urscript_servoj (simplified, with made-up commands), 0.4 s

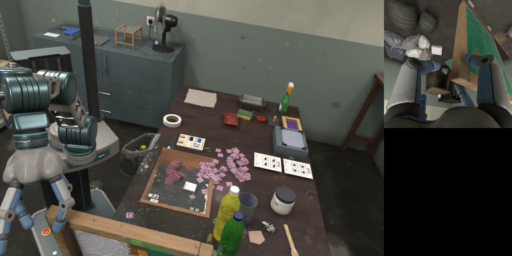R joints 1 36 20 52 -42 76 -28, 668 -222 480, 46 -15 -87, 75 59 30, 55, tips 0 -37 157, 60 0 161, 0 36 157, -97 0 156. Torso joints 590. Camera 1109 -254 1006, -61 56 -57, 61 78 12
servoj([0.0155, 0.6356, 0.3474, 0.9141, -0.7404, 1.3322, -0.4842])
rq_move(168)
set_thumb([0.000, -0.037, 0.157])
set_index([0.060, 0.000, 0.161])
set_middle([0.000, 0.036, 0.157])
set_ring([-0.097, 0.000, 0.156])
set_torso([0.590])

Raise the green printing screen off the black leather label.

servoj([0.0988, 0.5045, 0.1803, 1.0263, -0.7937, 1.3723, -0.3820])
rq_move(165)
set_thumb([0.000, -0.038, 0.157])
set_index([0.043, 0.000, 0.159])
set_middle([0.000, 0.039, 0.156])
